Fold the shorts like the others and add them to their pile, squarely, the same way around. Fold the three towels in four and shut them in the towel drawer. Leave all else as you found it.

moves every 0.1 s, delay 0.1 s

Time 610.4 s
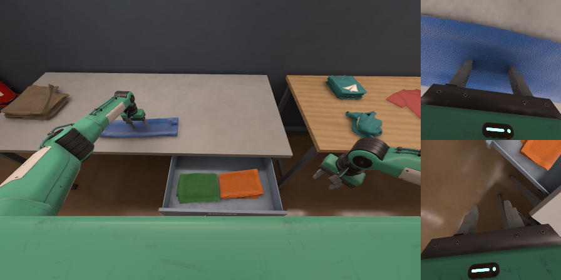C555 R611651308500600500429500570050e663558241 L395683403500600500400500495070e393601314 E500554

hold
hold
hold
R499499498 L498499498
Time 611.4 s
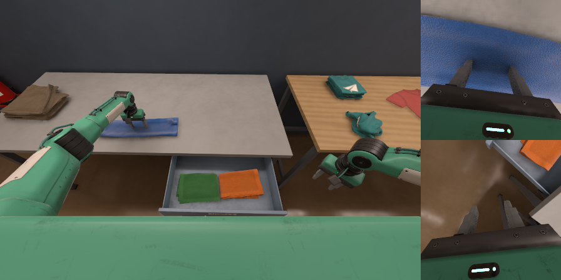C555 R610651308500600500429500570050e663559241 L394683403500600500400500495070e393601314 E500554

L500503499
R500499499 L500503499
L499503498
hold
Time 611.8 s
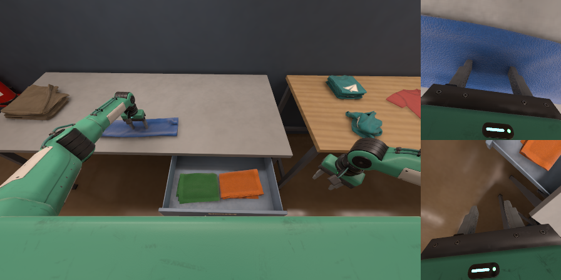C555 R611651308500600500429500570050e663559241 L394684403500600500400500495070e394601314 E500554

R499499499
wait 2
L499502498500500500490
L499502498500500500490
L499502498500500500490
L499503498
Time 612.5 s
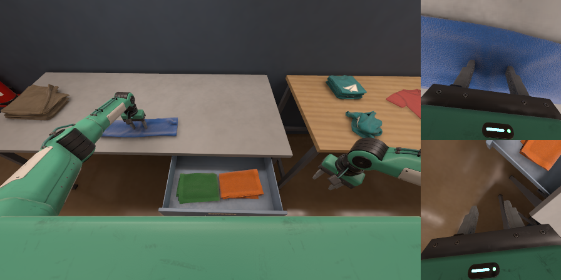C555 R610651308500600500429500570050e663559241 L394684404500600500400500495060e394602314 E500554

hold
hold
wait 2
L499503498500500500490
L499503498500500500490
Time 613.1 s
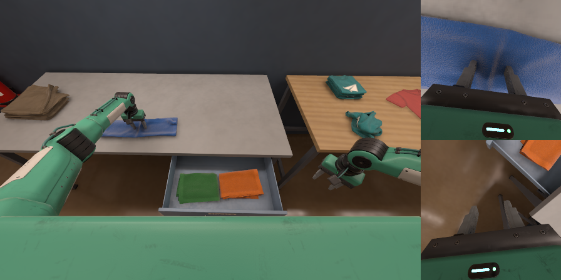C555 R610651308500600500429500570050e663559241 L394684404500600500400500495054e394602314 E500554

L499503498500500500490
hold
L499504498500500500497
hold
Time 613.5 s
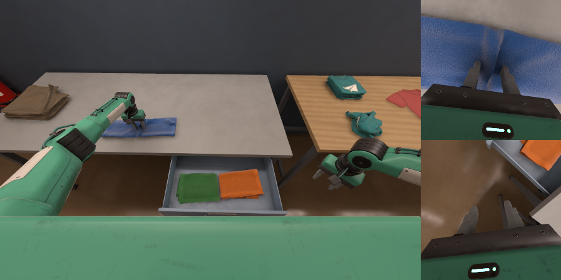C555 R610651308500600500429500570050e663559241 L394684404500600500400500495036e394602314 E500554

L499503498
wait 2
L499503498500500500490
L499503498500500500490
L499504498500500500496
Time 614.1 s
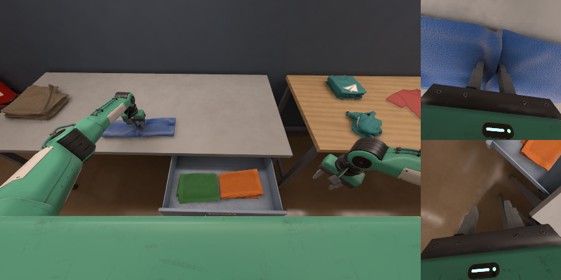C555 R610651308500600500429500570050e663559241 L394684404500600500400500495027e394602315 E500554

hold
L499503498
hold
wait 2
L498503498499500500490
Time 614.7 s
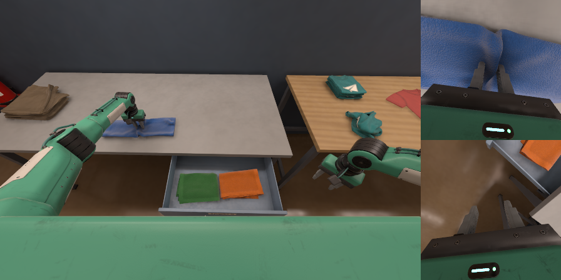C555 R610651308500600500429500570050e663559241 L394684404500600500400500495023e394602315 E500554

hold
L499503498500500500500
L499503498500500500497
hold
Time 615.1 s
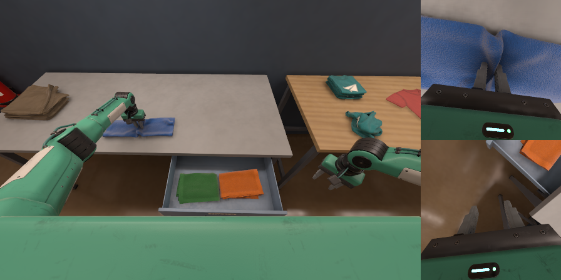C555 R610651308500600500429500570050e663559241 L394684404500600500400500495014e395601315 E500554

hold
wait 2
L499504498500500500493
L499503498500500500493
L498503498500500500495
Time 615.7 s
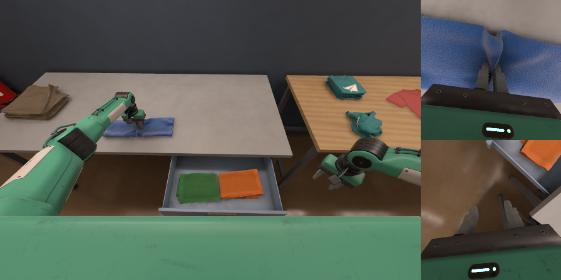C555 R610651308500600500429500570050e663559241 L394684404500600500400500495009e395601315 E500554

L498504498500500500495
hold
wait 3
L499491498
L499482497
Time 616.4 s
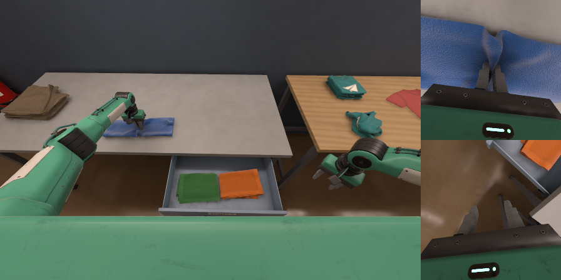C555 R610651308500600500429500570050e663559241 L394684404500600500400500495008e395602315 E500554

L498476498
L499474498
L499473498
L500474498
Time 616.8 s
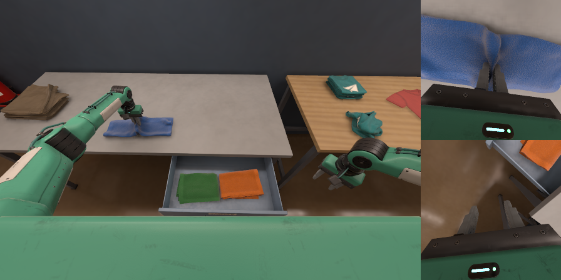C555 R611651307500600500429500570050e663559241 L394674403500600500400500495008e389599312 E500554

L500474499
L500474499
L499474499
L500473499
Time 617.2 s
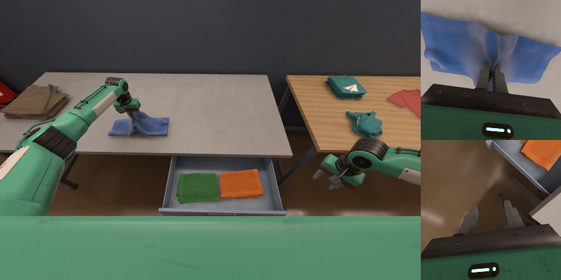C555 R611651307500600500429500570050e663559241 L394663403499600500400499495008e385596311 E500554

L500473498
L500474498e494488501
L500474498
L499472498
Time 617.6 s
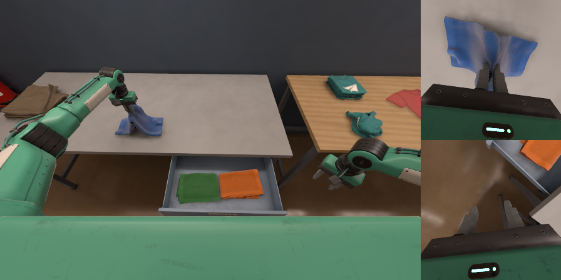C555 R611651307500600500429500570050e663558241 L394652403499600500400499495008e381592311 E500554

L500473498
L500473498
L500474497
L500475496
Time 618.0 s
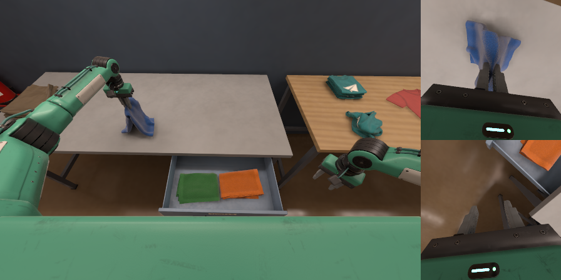C555 R611651307500600500429500570050e663558240 L394641402500600500400500495008e378587310 E500554

L502477494
L504478491
L505480486500501499500
L506481483
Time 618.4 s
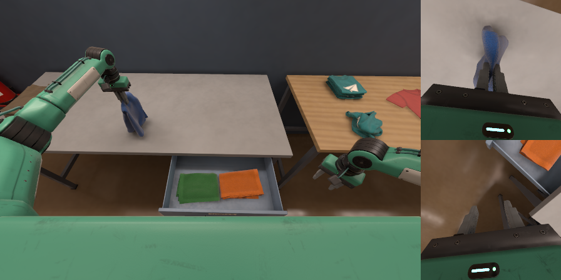C555 R611651307500600500429500570050e663558240 L396630399500600500400500495008e374584308 E500554

L504489487
hold
hold
L501499500
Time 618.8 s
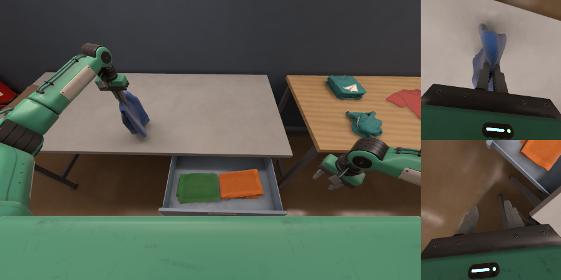C555 R611651308500600500429500570050e663559241 L397627396500600500400500496008e372584307 E500554

hold
hold
hold
hold
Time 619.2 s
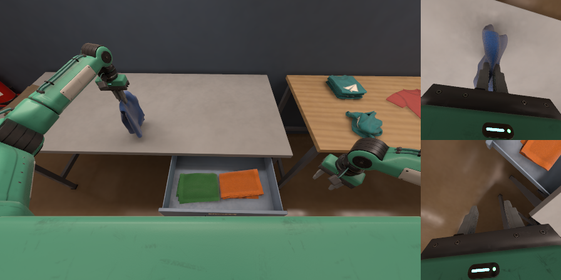C555 R611651308500600500429500570050e663559241 L397627396500600500400500496008e372584307 E500554

hold
hold
hold
hold
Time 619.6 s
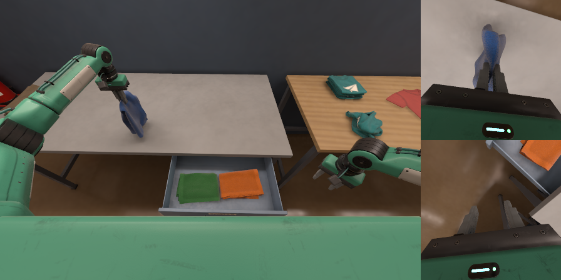C555 R611651308500600500429500570050e663558241 L397627396500600500400500496008e372584307 E500554

hold
hold
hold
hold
